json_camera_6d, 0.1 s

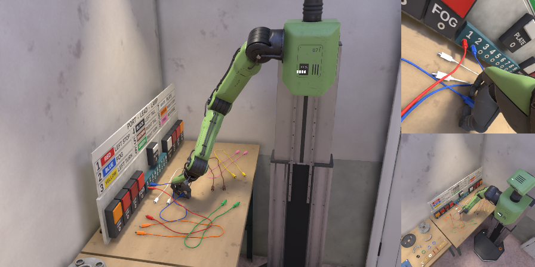R -82 281 1617, 10 86 49, -77 -25 59, 13, tips 17 27 106, 18 67 108, 7 43 74, -10 40 66. Base. Camera 877, -4 -92 -39
{"arm": {"position": [-0.082, 0.281, 1.617], "rotation": [-0.628, 0.440, -0.642, -0.772, -0.247, 0.586], "gripper": 0.013, "thumb": [0.017, 0.027, 0.106], "index": [0.018, 0.067, 0.108], "middle": [0.007, 0.043, 0.074], "ring": [-0.010, 0.040, 0.066]}, "base": [0.000, 0.000, 0.000]}

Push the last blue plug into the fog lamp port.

{"arm": {"position": [-0.082, 0.282, 1.618], "rotation": [-0.624, 0.448, -0.640, -0.774, -0.243, 0.584], "gripper": 0.013, "thumb": [0.017, 0.027, 0.106], "index": [0.018, 0.067, 0.107], "middle": [0.007, 0.044, 0.074], "ring": [-0.010, 0.040, 0.066]}, "base": [0.000, 0.000, 0.000]}
